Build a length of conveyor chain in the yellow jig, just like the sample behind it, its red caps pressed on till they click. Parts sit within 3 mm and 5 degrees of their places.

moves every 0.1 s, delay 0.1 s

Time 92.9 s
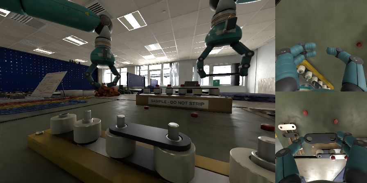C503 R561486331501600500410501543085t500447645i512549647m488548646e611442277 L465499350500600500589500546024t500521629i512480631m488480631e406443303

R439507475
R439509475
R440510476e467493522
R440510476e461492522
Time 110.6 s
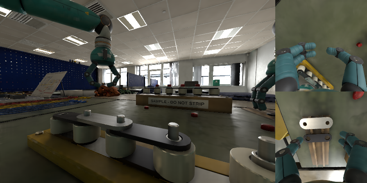C503 R606512322499600500410499543099t500441646i512557647m488557647e628451250 L465499350500600500589500546025t500521630i512480631m488480631e406442303

R503502501
R501501500
R500500500
hold
hold
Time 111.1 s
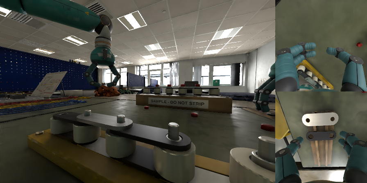C502 R608513322500600500410500543099t500441646i512557647m488557647e629451250 L465499350500600500589500546025t500521630i512480631m488480631e406442303

R500502500
R501504499
R501507499
R500509500
R500509500
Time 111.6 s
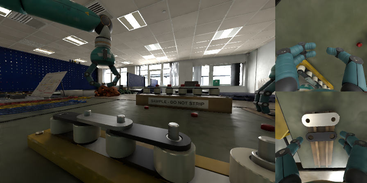C502 R609515322500600500410500543099t500441646i512557647m488557647e629451250 L465499350500600500589500546025t500521630i512480631m488480631e406442303

R500506500
hold
hold
hold
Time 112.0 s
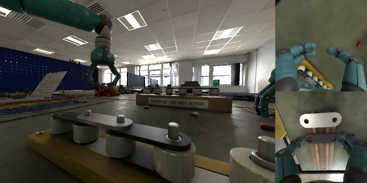C502 R609518322500600500410500543099t500441646i512557647m488557647e629452250 L465499350500600500589500546025t500521630i512480631m488480631e406442303

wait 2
Rt500508500i500495500m500495500
hold
Rt500506500i500495500m500495500
Rt500497500i500495500m500495500
Rt500497500i500499500m500499500
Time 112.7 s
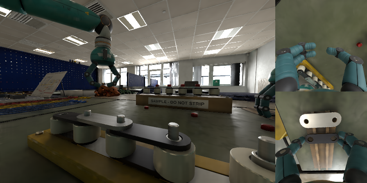C502 R609518322500600500410500543089t500447646i512553647m488553646e629452250 L465499350500600500589500546025t500521630i512480631m488480631e406442303

Rt500501500i500498500m500497500
R500501500t500507501i500495501m500495501
Rt500511500i500492500m500491500
Ri500492500
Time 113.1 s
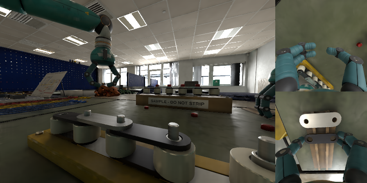C502 R609518322500600500410500543086t500447646i512550647m488549647e629452250 L465499350500600500589500546025t500521630i512480631m488480631e406442303

Ri500492500
R500495500t500509500
R500485500e499494498
R500474500
R500467500
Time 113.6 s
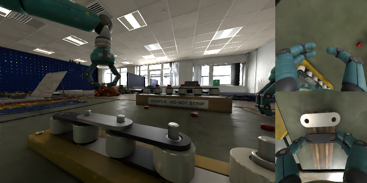C503 R609515322500600500410500543085t500447646i512549647m488549647e628451250 L465499350500600500589500546025t500521630i512480631m488480631e406442303

R500466500
R500466500
R500469500
R500474500
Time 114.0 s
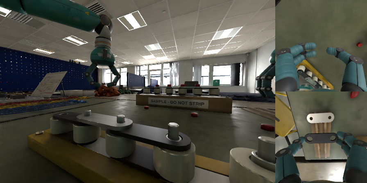C503 R609501322500600500410500543085t500447645i512549647m488549647e628449250 L465499350500600500589500546025t500521630i512480631m488480631e406442303

R500481500
R500488500
R500494500
hold
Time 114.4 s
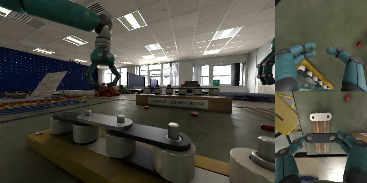C503 R609492322500600500410500543085t500447645i512549647m488549647e627447251 L465499350500600500589500546025t500521630i512480631m488480631e406442303

hold
hold
B499501496
B497505485
B494511469
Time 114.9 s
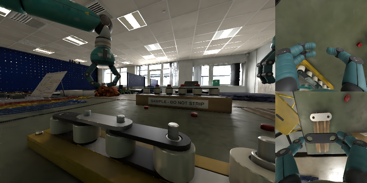C503 R609491322500600500410500543085t500447645i512549647m488549647e627447251 L465499350500600500589500546025t500521630i512480631m488480631e406442303

B491517454
B489522443
B487525435
B487526431
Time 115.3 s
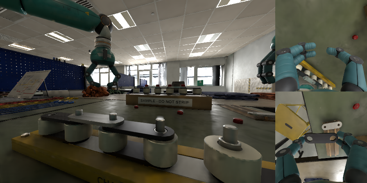C502 R609491322500600500410500543085t500447645i512549647m488549647e627447251 L465499350500600500589500546025t500521630i512480631m488480631e406442303

B487526431
B488524436
B490521444
B492517456
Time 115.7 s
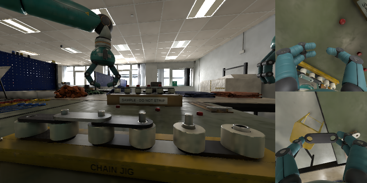C502 R609491322500600500410500543085t500447645i512549647m488549647e627447251 L465499350500600500589500546025t500521630i512480631m488480631e406442303

B494511470
B497505486
hold
hold
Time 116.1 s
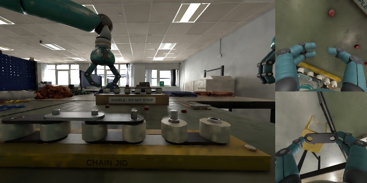C502 R609491322500600500410500543085t500447645i512549647m488549647e628447251 L465499350500600500589500546025t500521630i512480631m488480631e406442303

hold
hold
hold
hold
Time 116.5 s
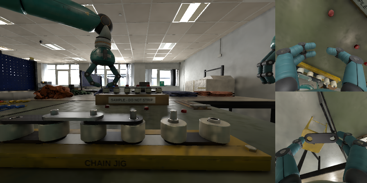C503 R609491322500600500410500543085t500447645i512549647m488549647e627447251 L465499350500600500589500546025t500521630i512480631m488480631e406442303

hold
R491500497500499500500 L497511510
R481500493500497500500 L494522523
R469501489500496500500 L491533536
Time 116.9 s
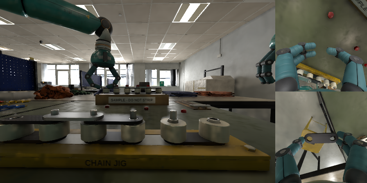C502 R606492321500600500409500542085t500447645i512549647m488549647e627447251 L464502353500600500589500546025t500521630i512480631m488480631e406443303

R460501486500495500500 L490536543
R451502482500494500500 L490532538500499500500
R446503480500493501500 L493524528
R444504479500492501500 L495515518
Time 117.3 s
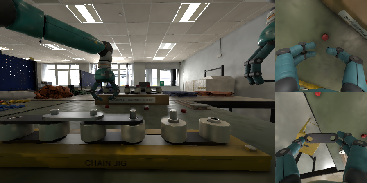C503 R587492315500600500406500534085t500447645i512549647m488549647e627447252 L461516369500600499588500547025t500521630i512480631m488480631e414453309

R444505479500492501500e491495518 L497508510
R444505480500492501500e487493523 L499504504
R444505480499493501500
R444506479499493500500
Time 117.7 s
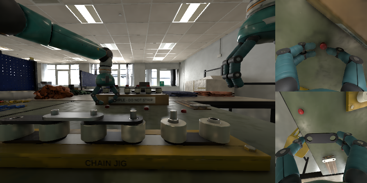C502 R563495306500600501403500523085t500447645i512549647m488549647e623445260 L460520373500600500588500547025t500521630i512480631m488480631e418456311

R444507479500492501500
R444507479500492501500e469493537
R445507480500493501500e464491537
R450507482499493501500
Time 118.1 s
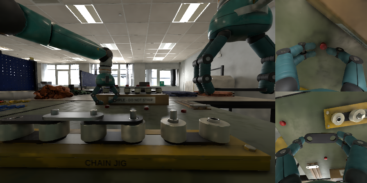C503 R538498298501600500401501512085t500447645i512549647m488549647e612443276 L460520373500600500588500547025t500521630i512480631m488480631e418456311

R457507484499494501500
R466508488500496501500
R475508491500497501500
R485507494500498501500
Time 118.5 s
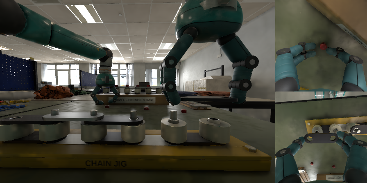C503 R521501292500600500400500504085t500447645i512549647m488549647e597441289 L460520373500600500588500547025t500521630i512480631m488480631e418456311

R492506497
R497503499500499500500
hold
hold
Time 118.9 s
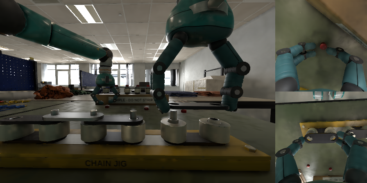C503 R518503290500600500400500502085t500447645i512549647m488549647e593442292 L460520373500600500588500547025t500521630i512480631m488480631e418456311

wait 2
R500500500 L500500501
R500501500500498500500 L502501501
R500501501 L503502501
L503502502
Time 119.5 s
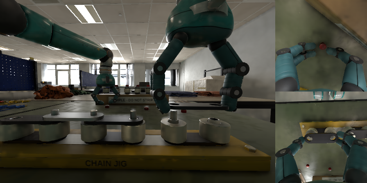C502 R518504290500600500400500501085t500447645i512549647m488549647e593442292 L461520373500600500588500547025t500521630i512480631m488480631e418456311

R500501500 L502503502
R500503500 L502504502
R500505500 L502505501
R500505500 L502505501
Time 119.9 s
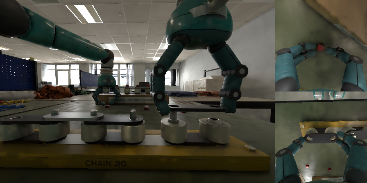C502 R518504291500600500400500501085t500447645i512549647m488549647e593443293 L461522374500600500588500547025t500521630i512480631m488480631e420457311

R500505500 L500505500
R500504500 L500504500
R500504500 L499504500
R500505500e501500500 L500505500
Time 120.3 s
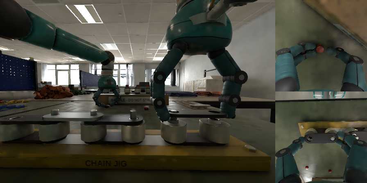C503 R518507291500600500400500501085t500447645i512549647m488549647e593444293 L462524374500600500588500547025t500521630i512480631m488480631e420458311

R500505500e501500500 L500505500
R500504500 L500503500
R500503499 L500502500
hold
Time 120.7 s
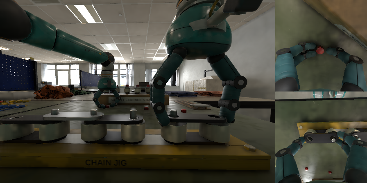C502 R518508291500600500400500501085t500447645i512549647m488548646e593444293 L462525374500600500588500547025t500521630i512480631m488480631e420459312

hold
R500502500
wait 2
Rt500505500i500497500m500497500 Lt500495500i500505500m500505500
R500501500t500501500i500500501m500500501 L500503500
R500500500t500499500i500502500m500502500 L500502500i500505500
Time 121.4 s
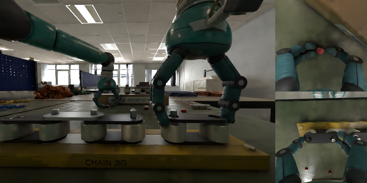C502 R518508291500600500400500501086t500447645i512550647m488549646e593444293 L462525374500600500588500547021t500519629i512481630m488482630e420459312

Rt500497500i500503500m500503500 L500501500t500497500i500505500m500505500
R500500500t500496500i500504500m500504500
R500498500t500494500i500507500m500508500 Lt500501500
R500494500t500496500i500505500m500508500 Lt500500499i500501499m500501499
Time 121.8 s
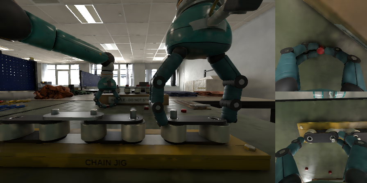C502 R518508291500600500400500501093t500443645i512553647m488552647e593444293 L462525374500600500588500547013t500516629i512486630m488486630e420459312

R501488502t500498500m500505500 L500500500t500497497i500503498m500503498
R504484506m500501500 L500496499t500493496i500504497m500504497
R507482511t500501500 L499491498t500494497i500504498m500504498
R514484520 L499487493t500494498i500505498m500505498
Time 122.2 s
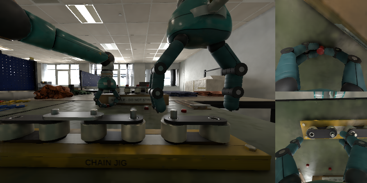C503 R519502292500600500400500501100t500441645i512557647m488558647e594442292 L462524374500600500588500547011t500515627i512487630m488487629e420459311

R520488530 L500486486500499500500
R526493539e518502488 L501485475500497500500i500506498m500506498
R530498545 L502485463500496500500
R532501547 L502485451500496500500e469479483
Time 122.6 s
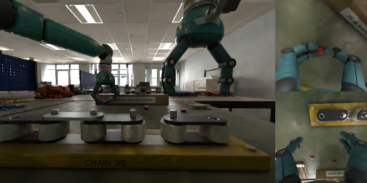C503 R529498306499600500400499500099t500441645i512557647m488558647e600442287 L461518365500600500587500550010t500514627i512487630m488487630e414454309

R533505548 L503485444500495500500e469478480
R533508548 L504486441499494500500
R532510548 L503487440499494500500
R532511548501500499500 L503488440499494500500
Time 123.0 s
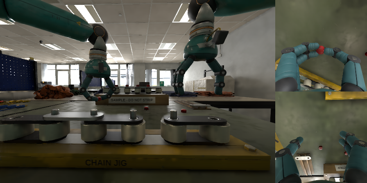C502 R543500327499600499400499500099t500441645i512557647m488558647e605447285 L462511341500600501583500556010t500514628i512487630m488487630e400446301

R532512548 L504488440499494499500t500496499
R532513547e493508509 L504490440499495499500e486486483
R531514546e489507511 L504492442499495500500m500505497e489485485
R528513543501501499500 L503495446499495500500t500496499i500505497
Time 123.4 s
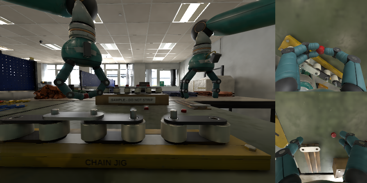C503 R558505347499600499400499500099t500441645i512557647m488558647e604451288 L463506315500600501578499563010t500515628i512487631m488487630e392440294

R524513538 L503497453499495500500
R518512530 L502500464498496500500
R513511521 L502502475499498500500t500496499
R507509513 L502504485499499500500
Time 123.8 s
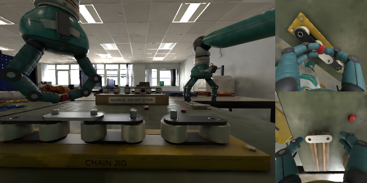C503 R568511362500600499400500501099t500441645i512557647m488558647e599456293 L463505297500600501574500567011t500515628i512487630m488487630e389437290

R504507508 L501504491
L501503496
hold
L500500500
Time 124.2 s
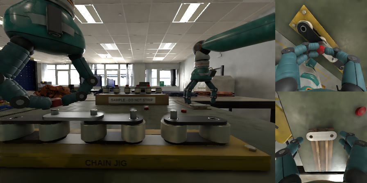C503 R570513365500600500400500501099t500441645i512557647m488558647e597458295 L464507293500600500573500568011t500515629i512487630m488487630e390437290

hold
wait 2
R500502500 L500501500497499503500t500497499m500504498
R500505500 L500502500494499506500
R500508500 L500503500495500505500
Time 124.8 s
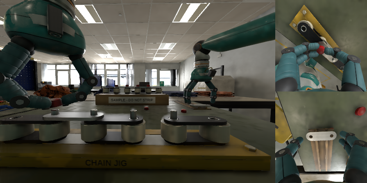C502 R570513365500600500400500501099t500441645i512557647m488558647e597458295 L464507293498600498573503568011t500515629i512487630m488487630e391437291

R500509500 L500504500
R500507500 L499504500
R500505500 L500504500e501498500
R500503500 L500504500
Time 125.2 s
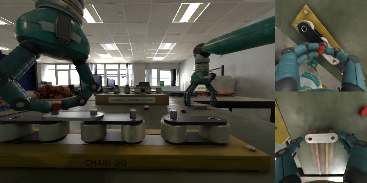C502 R570517365500600500400500501099t500441645i512557647m488558647e597459295 L463508293494600494573509568011t500515629i512487630m488487630e393437293

R500502500 L500503500
hold
L500501500
hold
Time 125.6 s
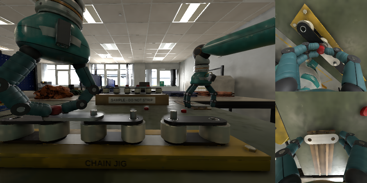C502 R570518365500600500400500501099t500441645i512557647m488558647e597460295 L464510293494600494573509568011t500515629i512488630m488487630e393437293

hold
Rt500504500i500497500m500496500 L500500500i500504498m500503498
Rt500505500i500496500m500490500 L500499500t500499500i500501500m500501500
Ri500496500m500495500 L500498500501500499500t500501500i500499500m500499500
Rt500503500i500496500m500495500 L500496500502500498500t500502500i500498500m500498500
Ri500496500m500497500 L498492498503500497500t500503500i500496500m500496500
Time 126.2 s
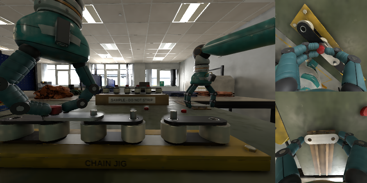C503 R570518365500600500400500501090t500446645i512554647m488551647e597460295 L464509293495600495573508568013t500517629i512487631m488487630e393437293

Rt500497500i500496500 L497489497503500497500t500504500i500495500m500495500
Rt500500501i500499500m500499500 L494491493503500497500t500505500i500494500m500494500
Rt500504501i500498500m500497500 L491496490503500497500t500503500
Rt500509500i500495500m500494500 L492500492
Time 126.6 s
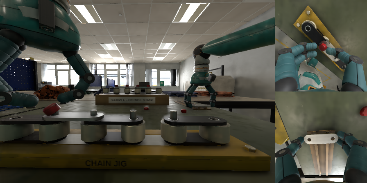C503 R570518365500600500400500501089t500444646i512550647m488550647e597460295 L462505291499600499573501568023t500521629i512481631m488481630e389436289

Rt500509500m500493500 L496503496
Rt500510500i500492500m500491500 L499506499
Rm500490500 L499508500
R500496500i500492500 L499508499
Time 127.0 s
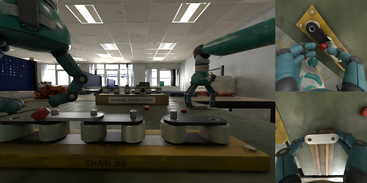C503 R570518365500600500400500501085t500447646i512550647m488549646e597460295 L460507289500600500573500568025t500522629i512480631m488480630e385437286

R499493499t500510500 L500507499
R495490495 Lt500500501
R490489489 L500503499
R482487480 L499495499t500501503
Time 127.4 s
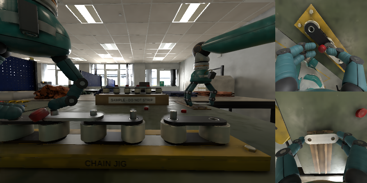C503 R568515363500600500400500501085t500447646i512549647m488549646e597459294 L460509289501600501573499568024t500521627i512480631m488479630e385437287

R473486470e510487491 L499488500
R465485461e509485490 L501488508e500495498
R460486455e507487492 L502494517e503499502
R458488453499501501500e503490495 L502497529t500500499e505503506
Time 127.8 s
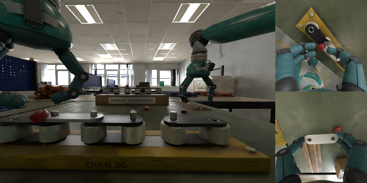C502 R555509349501600501400500501085t500447646i512549647m488549646e601454291 L460505292500600500573500568025t500522630i512480631m488479630e385436286

R458486453e499489497 L503496539e507502508
R458487452e494489501 L504496545
R457488452e489488504 L504495550
R456489452 L504495552
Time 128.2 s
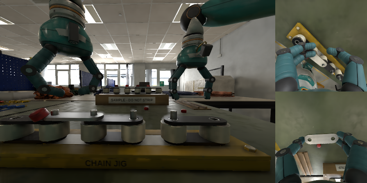C502 R537503329500600501400500502085t500447646i512549647m488549646e601449289 L462503309500600500573500568025t500522629i512480631m488479630e388437289

R457491452499501501500 L504495551
R457492452 L504495547
R458495453 L504495541
R461498457e470487511 L503495532
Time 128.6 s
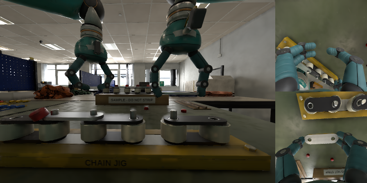C503 R518500308500600501400500503085t500447646i512549647m488549646e593444293 L464501330500600500573500568025t500522629i512480631m488479630e396439296

R467501463 L501496523
R474505471 L501497514
R481508479 L501498507500500500500
R489508488 L500498503
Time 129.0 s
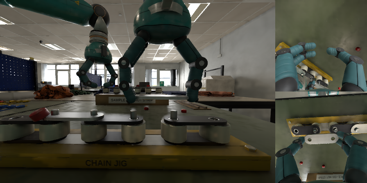C502 R505501293500600500400500503085t500447646i512549647m488549646e581440298 L465500339500600500573500568025t500522629i512480631m488479630e401440299

R494507493 L500499501
hold
hold
hold
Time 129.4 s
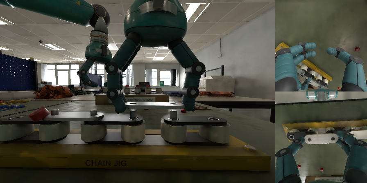C503 R502503291500600500400500503085t500447646i512549647m488549646e577441300 L465499340500600500573500568025t500522629i512480631m488479630e401440300

hold
hold
R503493502500502500500 L503500495502495498500
R509486504500503500500 L508500489503488496500e494494494
R520486508500506500500 L512500482504481493500
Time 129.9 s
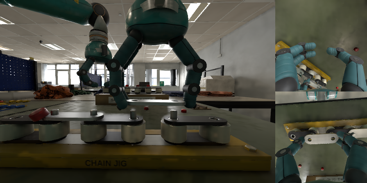C503 R503501291500600500400500505085t500447646i512549647m488549646e577440299 L466499338502600502569497572025t500522629i512480631m488479630e400440299

R531491513500508500500 L516500477505476490500
R540496517500511500500 L519500473505472487500
R543499518500512500500e540502478 L521499471505469485500
R536502515500510499500 L522500469503467483500
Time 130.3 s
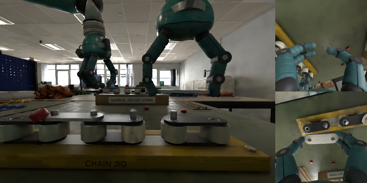C503 R518498297499600500402499519085t500447646i512549647m488549646e590440293 L474499328515598512536483592025t500522629i512480631m488479630e395438295

R526503511500507499500 L522500469501468482500e491494489
R516504507500504499500 L519500473500471483500e494493491
R509503504500502500500 L517500476499475484500
R504502502500501500500 L513500481499481487500
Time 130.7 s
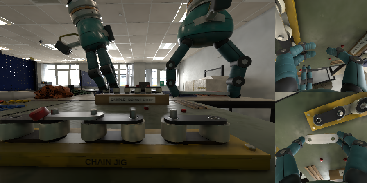C503 R528499301500600500404500528085t500447646i512549647m488549646e601441287 L483499316531592524487478597025t500522629i512480631m488479630e391435290

L509500487499487490500
L506500492499492494500
L503500496499495497500
L502500498
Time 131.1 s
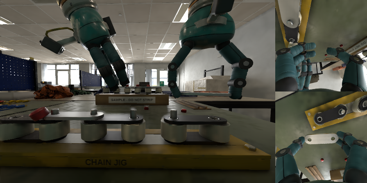C503 R529500302500600500404500528085t500447646i512549647m488549646e602442286 L486499310537588529468483593025t500522629i512480631m488479630e390435290

L501500500500500499500
L500500500
hold
B500500501
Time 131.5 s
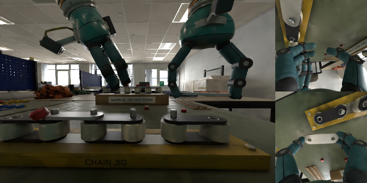C503 R528500302500600500404500528085t500447646i512549647m488549646e602442286 L487498310538588529467483593025t500522629i512480631m488479630e390435290

B495501511
B488502527
B480502544
B475502556
